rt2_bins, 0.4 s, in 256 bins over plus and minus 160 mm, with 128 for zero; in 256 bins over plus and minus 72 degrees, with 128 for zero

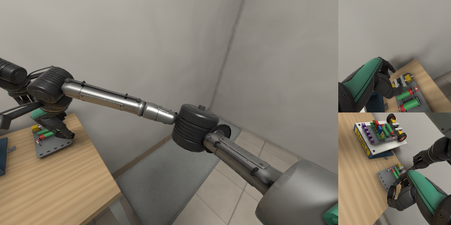R 555 193 952, 10 -6 -99, 61 79 2, 27, tips 14 17 124, 15 74 125, 6 46 62, -10 43 56, -22 41 51. L 724 295 949, 0 0 -100, -90 -43 0, 30, tips 15 -15 124, 15 -78 125, 6 -44 74, -10 -40 66, -21 -39 59. Base. Head -20 26. Camera 166 -32 1264, 75 -31 -58, -34 -94 6

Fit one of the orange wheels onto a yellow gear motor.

0 139 124 125 144 146 117 222 128 128 128 128 128 128 128 128 128 128 128 128 128 128 128 131 131 106 128 127 127 160 128 130 128 128 126 128 128 128 128 128 128 128 128 128 128 128 128 128 128 128
